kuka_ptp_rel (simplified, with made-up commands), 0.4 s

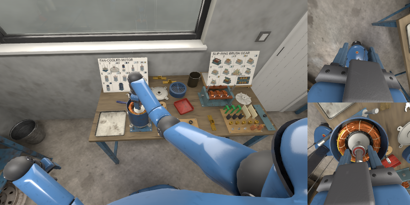R joints -18 41 58 0 -99 -45, 639 -35 244, 0 0 -100, 89 -45 0, 50. L joints 42 -6 122 0 -107 0, 333 442 224, 13 12 -98, 67 -75 0, 58. Torso joints 835. Base. Head -13 53. Camera 103 -16 953, 59 -13 -80, -22 -98 0

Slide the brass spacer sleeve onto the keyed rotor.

R: PTP_REL {A1 0.04, A2 0.04, A3 0.52, A4 0.01, A5 -0.55, A6 -0.03}
L: PTP_REL {A1 -0.03, A2 -0.04, A3 0.05, A4 -0.01, A5 0.00, A6 0.02}
